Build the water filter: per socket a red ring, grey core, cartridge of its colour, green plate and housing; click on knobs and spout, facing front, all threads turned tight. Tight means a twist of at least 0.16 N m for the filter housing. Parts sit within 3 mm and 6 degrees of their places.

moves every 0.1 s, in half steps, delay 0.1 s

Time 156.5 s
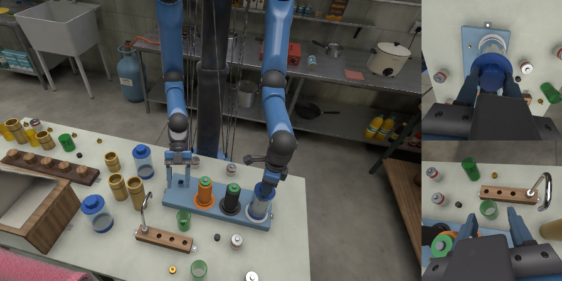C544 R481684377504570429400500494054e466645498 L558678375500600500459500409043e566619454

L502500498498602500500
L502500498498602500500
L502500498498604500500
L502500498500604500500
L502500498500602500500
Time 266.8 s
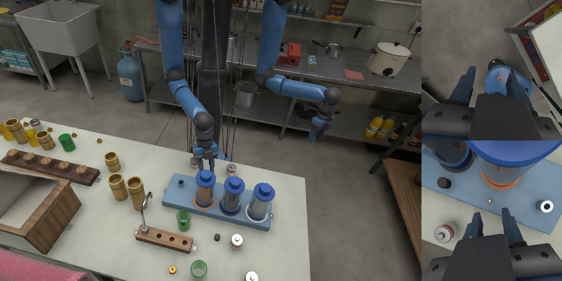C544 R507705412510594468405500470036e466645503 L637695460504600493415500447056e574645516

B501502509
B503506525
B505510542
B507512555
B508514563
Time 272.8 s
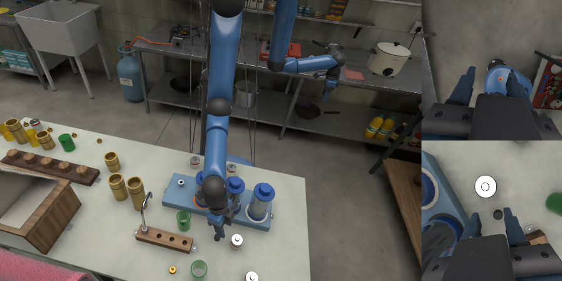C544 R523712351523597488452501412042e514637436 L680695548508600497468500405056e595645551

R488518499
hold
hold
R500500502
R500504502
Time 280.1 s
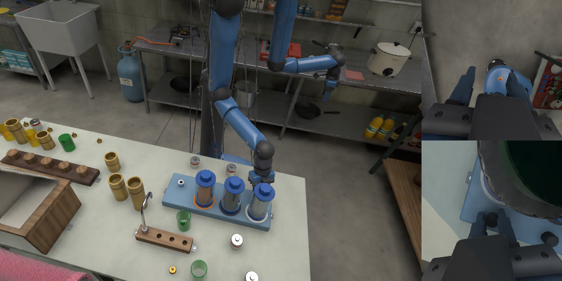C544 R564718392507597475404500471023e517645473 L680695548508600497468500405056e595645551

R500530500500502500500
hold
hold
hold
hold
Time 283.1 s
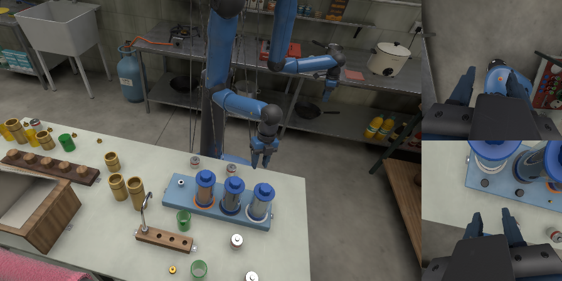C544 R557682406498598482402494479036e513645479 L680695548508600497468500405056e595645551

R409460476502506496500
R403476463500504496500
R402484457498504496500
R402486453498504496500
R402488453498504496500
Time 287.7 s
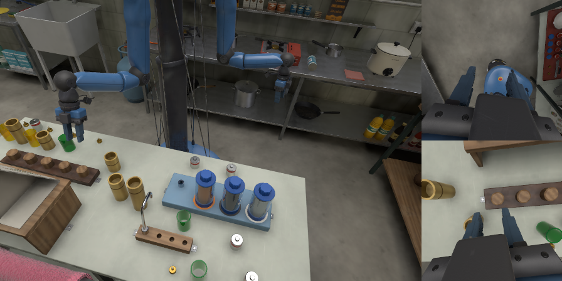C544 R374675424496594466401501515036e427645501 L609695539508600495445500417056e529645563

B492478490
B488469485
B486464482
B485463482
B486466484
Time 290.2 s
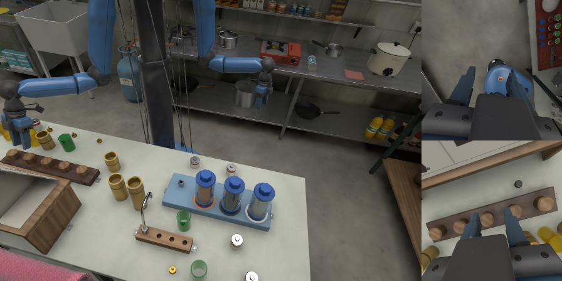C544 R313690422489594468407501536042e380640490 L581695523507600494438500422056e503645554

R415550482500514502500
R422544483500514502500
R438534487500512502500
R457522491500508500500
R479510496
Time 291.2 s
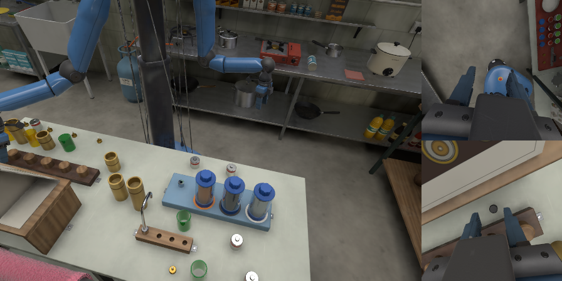C544 R291702417484594470412500548042e364632480 L581695523507600494438500422056e503645554

R498500498
hold
hold
hold
R500504500 L500504500
R500518500e502518502 L500518500e500518500
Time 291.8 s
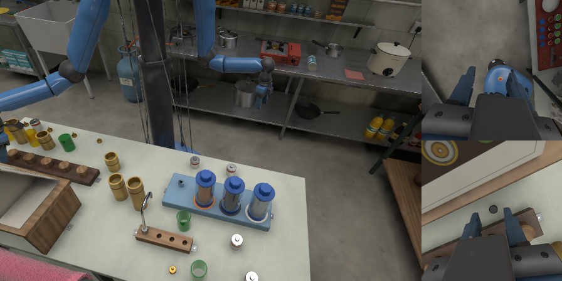C544 R291702417484594470412500548042e364632480 L581696523507600494438500422056e503645554

R500534500e502538502 L500534500e500536500
R500546500e502546502 L500544500e500544500
R500548500e500542500 L500548500e500542500
R500544500e500540500 L500546500e500540500
R500534500e502542502 L500536500e500540500
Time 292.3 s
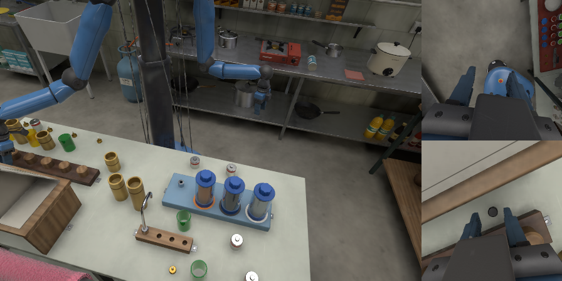C544 R291714417484594470412500548042e364640480 L581707523507600495438500422056e503654554

R500520500e502534502 L500518500e502532500
R500506500
hold
hold
hold
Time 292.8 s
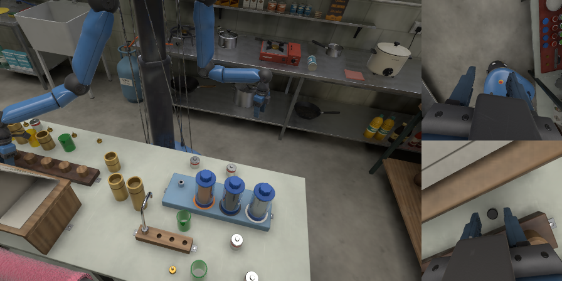C544 R291717417484594470412500548042e364647480 L581710523507600494438500422056e503660554

R500502500
R500516500
R500530500
R502538500
R502538498
R502532500
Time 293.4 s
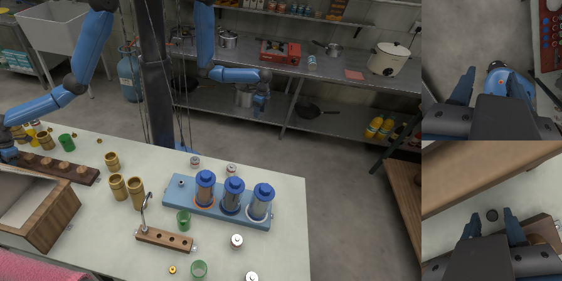C544 R291724417484594470412500548042e362645479 L581710523507600494438500422056e503660554

R500524500
R500512500
hold
hold
hold
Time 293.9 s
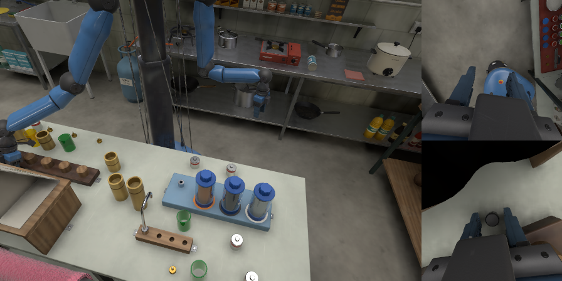C544 R291728416484594470412500548042e361644478 L581710523507600494438500422056e503660554

R500500502500500502460
R500500502500500502460
R500500500500500500460
hold
R500500500500500500462
R500500500
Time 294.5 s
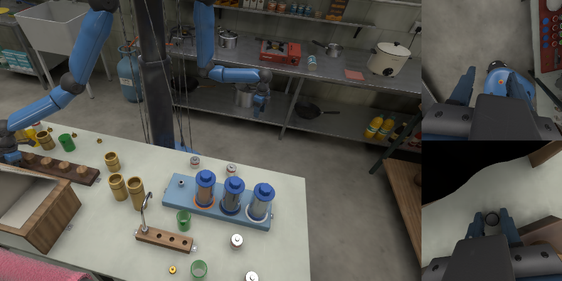C544 R291728417484594470412500548023e361644478 L581710523507600494438500422056e503660554

hold
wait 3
R502478500
R510456499
R536444494
R565440488
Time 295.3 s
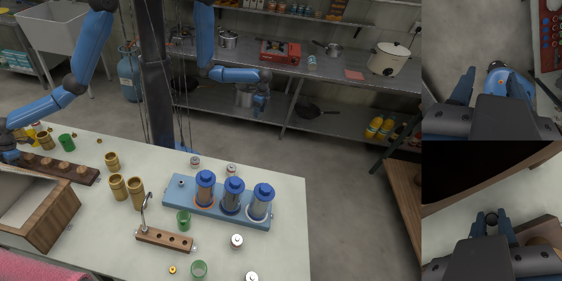C544 R292723416483594470412500548023e364646480 L581710523507600494438500422056e503660554

R587444486
R597452485
R603464486500496498500
R608476490500492498500 L500500500
R610486493500490498500
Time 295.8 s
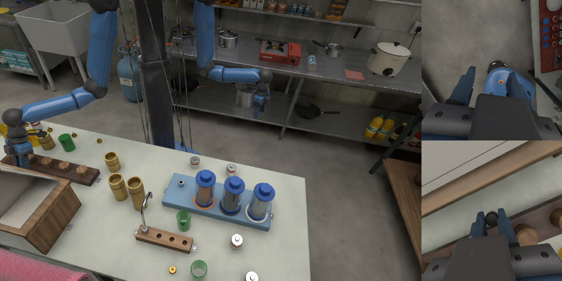C544 R315709413484594470412499547023e381655487 L581710523507600494438500422056e503660554

R612492495500488498500
R614496495500488498500
R612498495500488498500
R612500497500488500500
R612500497498488500500
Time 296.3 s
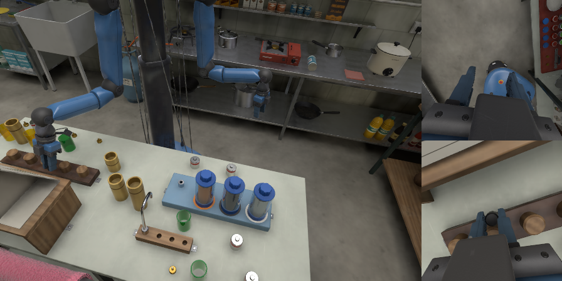C544 R348707412488594469407500537023e398659500 L581710523507600494438500422056e503660554

R610498495498490498500
R610498495500490498500
R610498497500488498500
R610498497500488498500
R612498495500488498500
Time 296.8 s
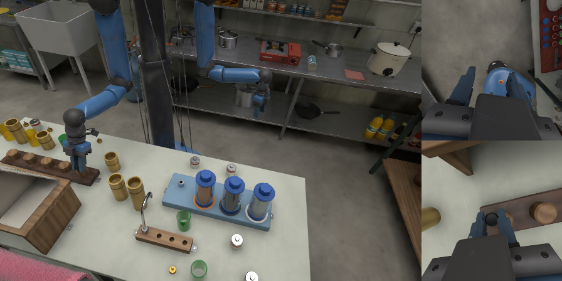C544 R376707411490594467404500528023e402660507 L581710523507600494438500422056e503660554

R612500495500488498500
R610500495500488498500
R610498495500488500500
R612498495500490500500
R612498495500490498500
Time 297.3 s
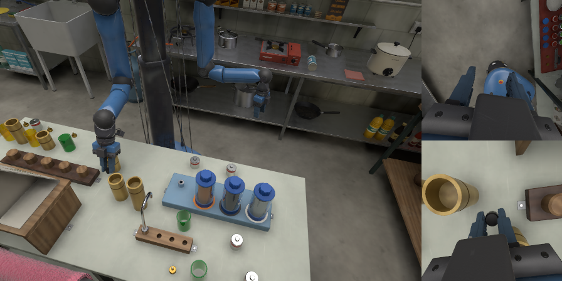C544 R406706410494594466402500518023e402660509 L581710523507600494438500422056e503660554

R612498495500488498500
R612498495500488498500
R612498495500488498500
R612498495500488498500
R612498495500488498500
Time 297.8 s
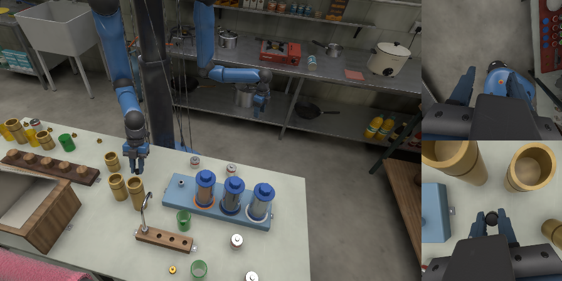C544 R440706410498594465400500506023e407659500 L581710523507600494438500422056e503660554

R610498495500490498500
R610498495500490500500
R612500493500488500500
R612502493500486498500
R610504493500484498500
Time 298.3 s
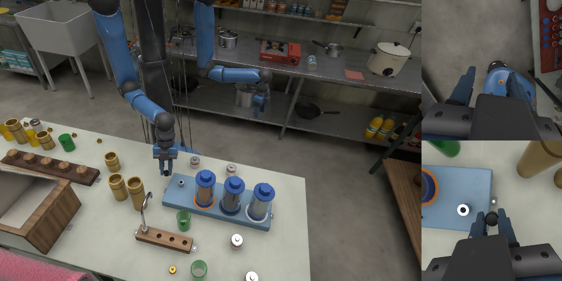C544 R471706408502594465400500496023e419656489 L581710523507600494438500422056e503660554

R610506491502482500500
R610508489502480500500
R606510490502478500500
R598512491500480500500
R576508493500484500500
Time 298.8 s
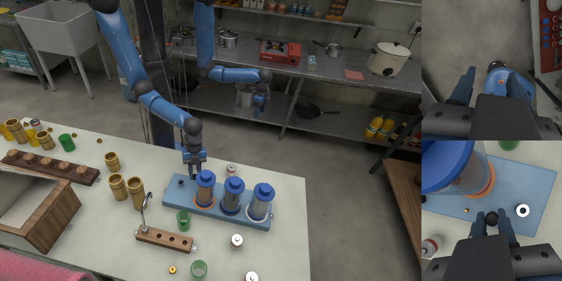C544 R500708406507594467402500478023e438647477 L581710523507600494438500422056e503660554

R552506494500490500500
R524502497
R506500499500498498500
hold
R498498498
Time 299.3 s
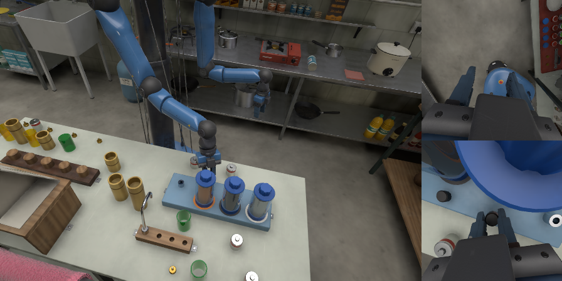C544 R510710405509594467404500472023e443643475 L581710523507600494438500422056e503660554

hold
hold
hold
hold
R500498500
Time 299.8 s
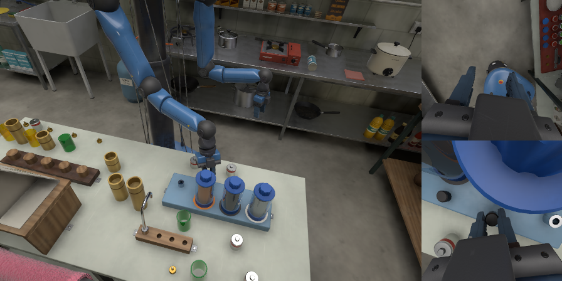C544 R510709405510594467404500472023e443643475 L581710523507600494438500422056e503660554

hold
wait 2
R500514500
R500528500
R498528500
R500522500
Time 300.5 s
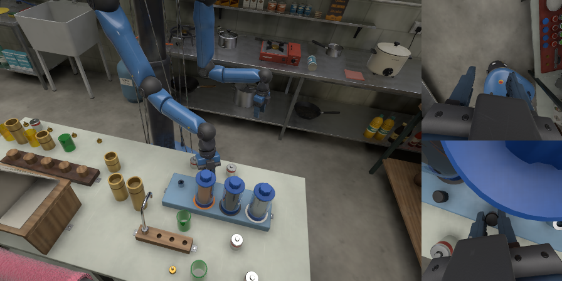C544 R510713405510594467404500472023e443643474 L581710523507600494438500422056e503660554

R500518500
R500514502
R498512502
hold
R500508500
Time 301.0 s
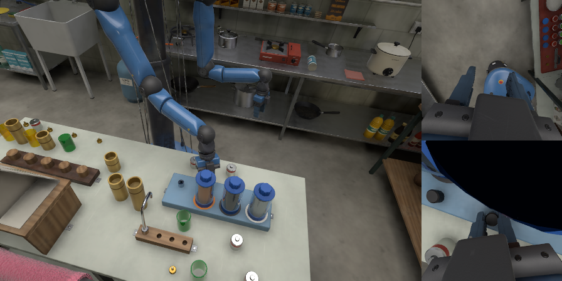C544 R510717405510594467404500472023e444642474 L581710523507600494438500422056e503660554

hold
hold
R500506500
R500516500
R500522500
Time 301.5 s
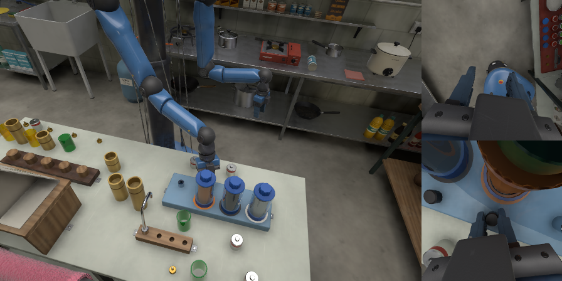C544 R510718405510594467404500472023e445642473 L581710523507600494438500422056e503660554

R498530500
R498532500
hold
hold
R498522500
R498512500 L504502496
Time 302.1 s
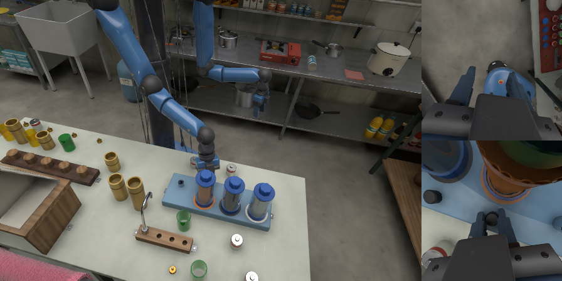C544 R510718405510593466404500472023e445642473 L580710523507600494438500422056e503660554

R500504500
R500496500
hold
R500494500
hold
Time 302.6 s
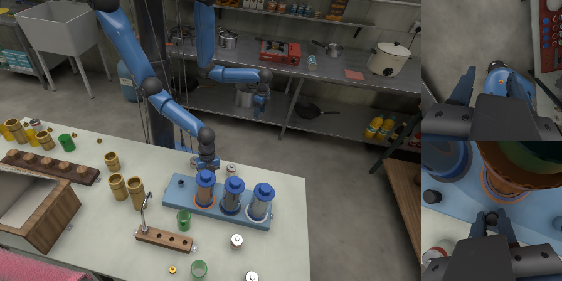C544 R510718405510594467404500472023e444642474 L581710523507600495438500422056e503660554

hold
R500494500500500500513
hold
hold
hold
hold
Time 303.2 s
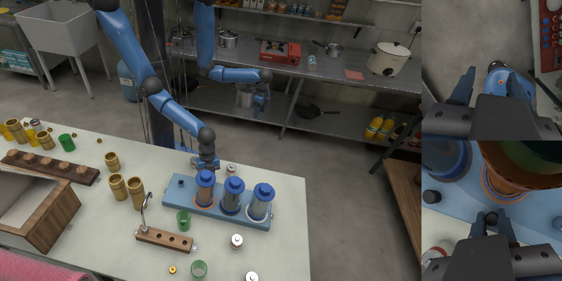C544 R510717405510594467404500472033e445642473 L581710523507600494438500422056e503660554

hold
hold
hold
R500502502
hold
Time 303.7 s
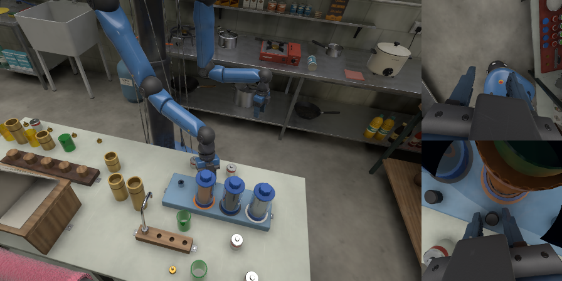C544 R510717405510594467404500472036e444642473 L581710523507600494438500422056e503660554

hold
hold
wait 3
R498480502
R496460504500500500497
R490452515
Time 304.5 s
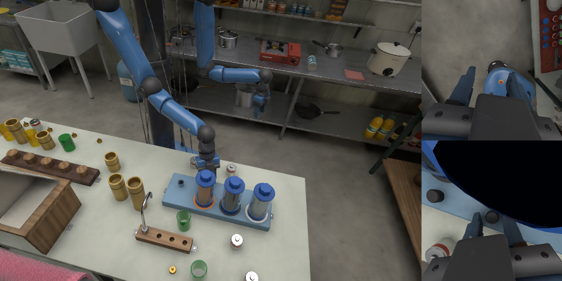C544 R510715406510594467404500472036e444643474 L581710523507600494438500422056e503660554

R479454527498500498500
R467462524
R457466509498502498500
R443460480498508498500
R433454457498514500500
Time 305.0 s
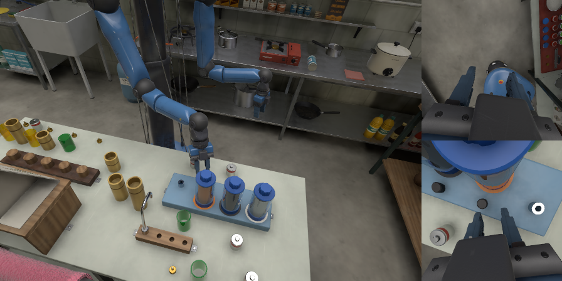C544 R499702408511593465403501474033e433650481 L581710523507600494438500422056e503660554

R431450444498518502500
R432450437498518502500
R432450435496516502500
R432450437496514502500
R432450437498514500500
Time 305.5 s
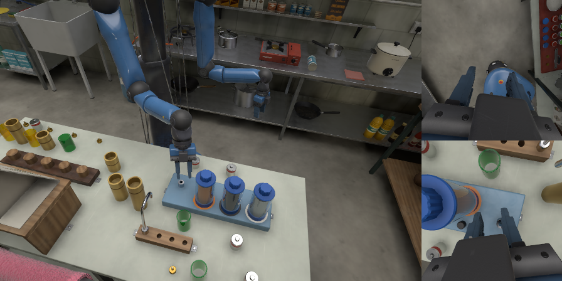C544 R481688391504592462401500489033e429649475 L581710523507600494438500422056e503660554

R432450435498516500500
R434454431496516502500
R435460429496516502500
R435470423496518500500
R436480419494520501500
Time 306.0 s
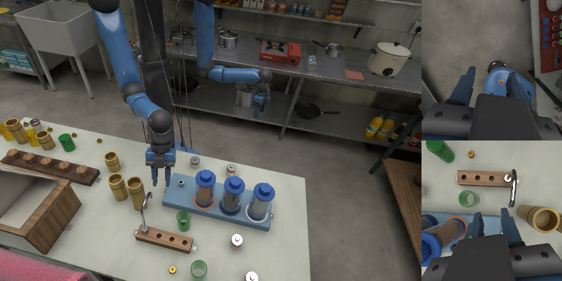C544 R464677374498592460400499503033e427646466 L581710523507600494438500422056e503660554

R442490418492522501500
R451498423492522501500
R465506440494518501500
R477508458494514501500
R490504481
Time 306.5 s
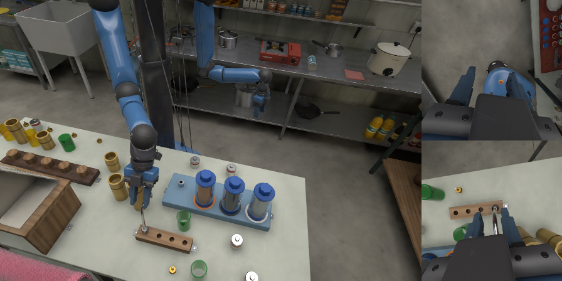C544 R451677353489589456403499522033e426637452 L581710523507600494438500422056e503660554

hold
hold
R500500500
R500500500
R500510504
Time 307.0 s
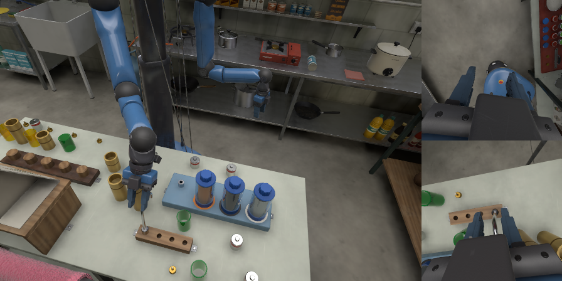C544 R450677353489589455403500523033e426637452 L581710523507600494438500422056e503660554

R503526510
R503548508
R500568500
R498576496
R497566494
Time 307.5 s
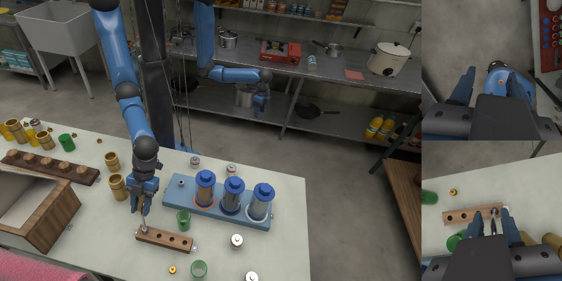C544 R451691354489589455403499523033e426638453 L581710523507600494438500422056e503660554

R500550496
R500534498
R500520500
hold
hold
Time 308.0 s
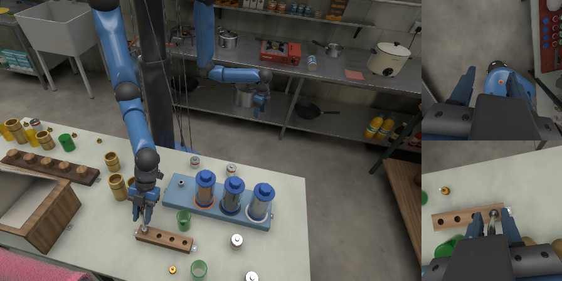C544 R451700353489589455403499523033e426637452 L581710523507600494438500422056e503660554

hold
hold
R500500500500500500467
hold
hold
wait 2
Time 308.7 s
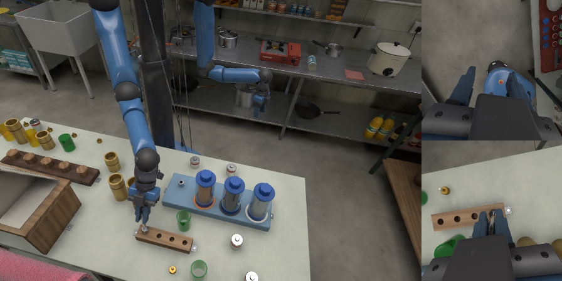C544 R451700353489589455403500523014e426637452 L581710523507600494438500422056e503660554

hold
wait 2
R500480500
R500462500
R503448508
R510444521502500500500
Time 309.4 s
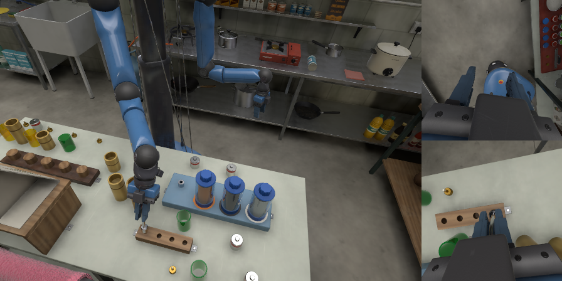C544 R451693353489589455403500523014e426638453 L581710523507600494438500422056e503660554

R525454543
R538468564504500500500
R545478577504500500500
R550482583504502500500
R550486585504502500500
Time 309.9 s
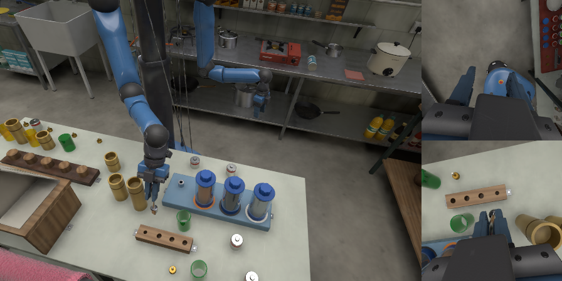C544 R459685368490590457403500523014e427643461 L581710523507600494438500422056e503660554

R550488585506500497500
R550492587506500497500
R550494587504500500500
R548496581504500500500
R543496574506500499500
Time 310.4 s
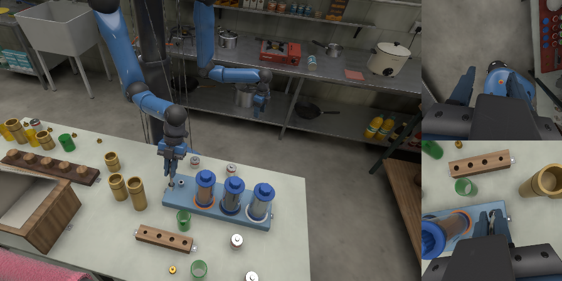C544 R473682392491591460403500523014e429649474 L581710523507600495438500422056e503660554

R533496557
R522500538
R510500519
hold
hold
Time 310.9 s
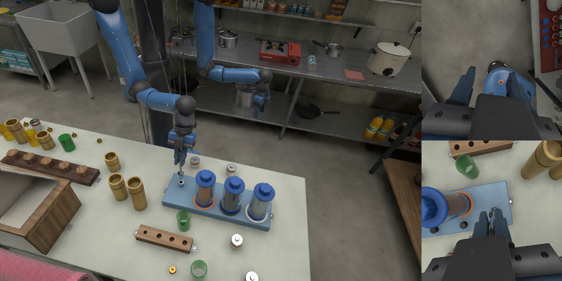C544 R479682403491592462403500523014e431651479 L581710523507600494438500422056e503660554

hold
hold
R500512500
R500524498
R500526498
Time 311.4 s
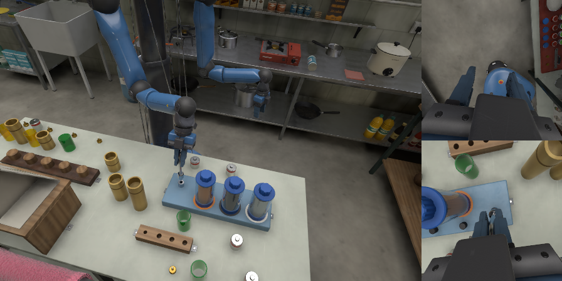C544 R479684403491592463403500523014e430651480 L581710523507600494438500422056e503660554

R500520500
R500518502
R500516502
R500518500
R500520500
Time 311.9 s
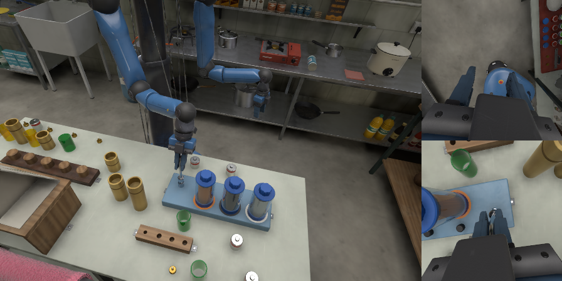C544 R479690403491592463403500523014e430651480 L581710523507600494438500422056e503660554

R500512500
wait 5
R500498500
hold
R500498500
hold
hold
R500506500
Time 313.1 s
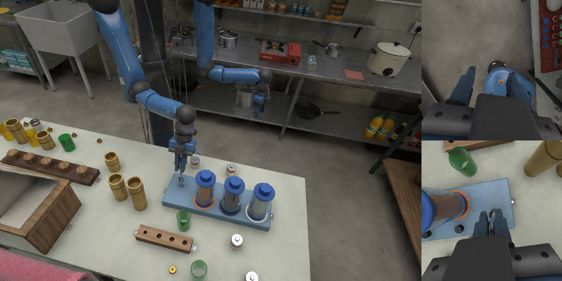C544 R479691403491592462403500523014e429651481 L581710523507600494438500422056e503660554

R500514500
R500518500
R498526500
R496532498
R496538496
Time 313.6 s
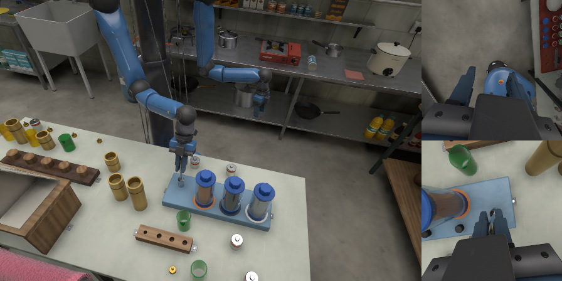C544 R480692403491592462403500523014e430651481 L581710523507600494438500422056e503660554

hold
hold
R498536498
hold
R498534498
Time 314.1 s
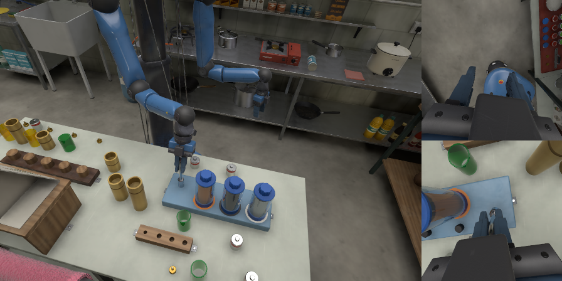C544 R480693403493593464403501523014e429651480 L581710523507600494438500422056e503660554

R498526498
R498514498
R498504498
R500494498
R500492498
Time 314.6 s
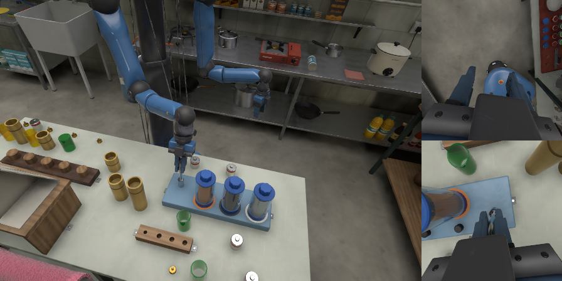C544 R479693403492593464403500523013e429652480 L581710523507600494438500422056e503660554

hold
hold
hold
R502494498498500500519
hold
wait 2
